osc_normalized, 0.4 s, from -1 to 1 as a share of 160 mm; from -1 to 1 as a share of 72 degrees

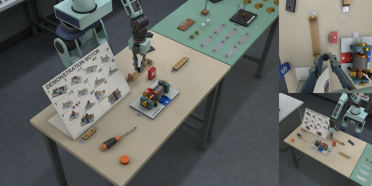R 515 -99 106, -1 0 -100, 98 20 -1, 24. Base. Camera 1375 -1197 1301, -44 56 -71, 79 62 0

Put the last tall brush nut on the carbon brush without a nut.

[0.482, -0.411, 0.117, 0.002, 0.002, 0.483, 0.99, 0.000, 0.000, 0.000]
